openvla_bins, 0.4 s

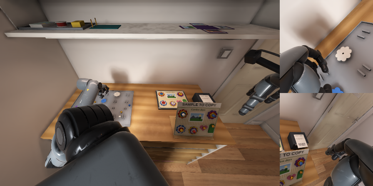R 360 30 305, 0 71 70, 81 -41 42, 96, tips 17 -13 122, 29 106 123, 6 107 125, -18 107 121. L -290 16 768, 0 71 71, -23 69 -69, 13, tips 17 -26 108, 26 -66 109, 6 -44 75, -13 -40 67. Base. Head 54 44. Camera 625, 0 -71 -70

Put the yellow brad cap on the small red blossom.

128 128 128 128 128 128 255 128 128 128 128 128 128 128 128 128 128 128 128 55 126 131 126 86 86 34 128 128 128 128 128 128 128 128 128 128 128 128 128 128 128 128 128
